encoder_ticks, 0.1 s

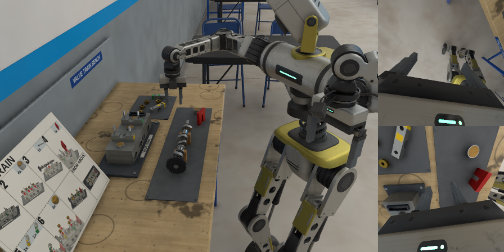R joints 119 103 -121 115 -97 90 -51, 298 -468 97, 0 0 -100, -91 42 0, 45. L joints 14 112 16 131 -54 97 -136, 257 311 292, 0 0 -100, 0 -100 0, 110. Torso joints 438. Base. Camera 833 748 745, -38 -77 -50, -89 46 -4
3407,3217,672,3354,948,3078,1463,45,2206,3318,2226,3542,1433,3151,500,110,438,0,0,2048

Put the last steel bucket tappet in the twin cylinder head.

3366,3377,752,3455,912,3141,1407,45,2207,3318,2226,3542,1433,3151,500,110,438,0,0,2048
